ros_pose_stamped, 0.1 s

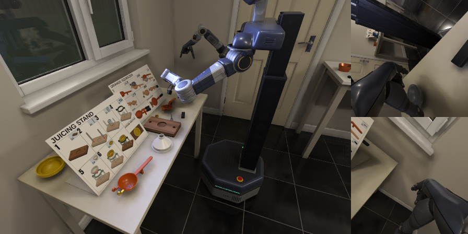R 517 -286 264, 0 0 -100, 100 0 0, 72, tips 15 -12 123, 15 106 124, 6 44 75, -10 40 66, -22 39 60. L 404 58 74, 8 -45 -89, 98 19 0, 68, tips 15 10 124, 15 -103 125, 6 -44 74, -10 -40 66, -21 -39 60. Base. Camera 44 1117 671, 32 -76 -57, -93 -37 -3
right_pose: {position: {x: 0.5175, y: -0.2861, z: 0.2638}, orientation: {x: -0.707, y: -0.707, z: 0.001, w: 0.001}}
right_gripper: {position: 0.0720}
right_thumb: {thumb_x: 0.0151, thumb_y: -0.0123, thumb_z: 0.1230}
right_index: {index_x: 0.0153, index_y: 0.1055, index_z: 0.1238}
right_middle: {middle_x: 0.0060, middle_y: 0.0438, middle_z: 0.0746}
right_ring: {ring_x: -0.0098, ring_y: 0.0404, ring_z: 0.0663}
right_little: {little_x: -0.0217, little_y: 0.0392, little_z: 0.0601}
left_pose: {position: {x: 0.4039, y: 0.0580, z: 0.0739}, orientation: {x: 0.620, y: 0.748, z: -0.151, w: 0.180}}
left_gripper: {position: 0.0677}
left_thumb: {thumb_x: 0.0151, thumb_y: 0.0096, thumb_z: 0.1238}
left_index: {index_x: 0.0154, index_y: -0.1027, index_z: 0.1246}
left_middle: {middle_x: 0.0061, middle_y: -0.0435, middle_z: 0.0743}
left_ring: {ring_x: -0.0097, ring_y: -0.0405, ring_z: 0.0662}
left_little: {little_x: -0.0215, little_y: -0.0388, little_z: 0.0598}
base: {forward: 0.0000, left: 0.0000, turn_left: 0.000}

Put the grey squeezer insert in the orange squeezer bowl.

right_pose: {position: {x: 0.5177, y: -0.2866, z: 0.2637}, orientation: {x: -0.707, y: -0.707, z: 0.000, w: 0.002}}
right_gripper: {position: 0.0717}
right_thumb: {thumb_x: 0.0149, thumb_y: -0.0120, thumb_z: 0.1231}
right_index: {index_x: 0.0156, index_y: 0.1056, index_z: 0.1242}
right_middle: {middle_x: 0.0060, middle_y: 0.0440, middle_z: 0.0747}
right_ring: {ring_x: -0.0098, ring_y: 0.0406, ring_z: 0.0665}
right_little: {little_x: -0.0213, little_y: 0.0399, little_z: 0.0608}
left_pose: {position: {x: 0.4094, y: 0.0207, z: 0.0834}, orientation: {x: 0.626, y: 0.745, z: -0.148, w: 0.178}}
left_gripper: {position: 0.0678}
left_thumb: {thumb_x: 0.0152, thumb_y: 0.0100, thumb_z: 0.1243}
left_index: {index_x: 0.0154, index_y: -0.1031, index_z: 0.1251}
left_middle: {middle_x: 0.0061, middle_y: -0.0435, middle_z: 0.0737}
left_ring: {ring_x: -0.0097, ring_y: -0.0408, ring_z: 0.0662}
left_little: {little_x: -0.0205, little_y: -0.0389, little_z: 0.0598}
base: {forward: 0.0000, left: -0.0001, turn_left: 0.000}
